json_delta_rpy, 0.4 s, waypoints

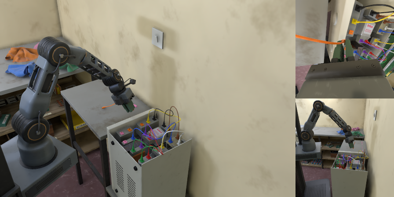R 506 -157 128, 19 -43 -88, 11 -89 45, 9. Camera -425 -899 968, 69 47 -55, 57 -82 1

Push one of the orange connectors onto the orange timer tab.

{"arm": {"position": {"x": 4.1, "y": -49.4, "z": -15.4}, "rotation": {"roll": 19.7, "pitch": -12.9, "yaw": -18.0}, "grip": 0.00}}
